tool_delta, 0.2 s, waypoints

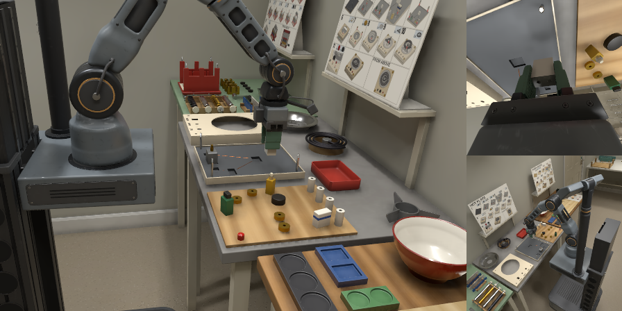R 117 399 1028, 1 100 -1, 15 -1 -99, 34. Base. Camera 501, 2 40 92, 100 -5 0

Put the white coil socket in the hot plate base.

R487447505501499493467 B500500500
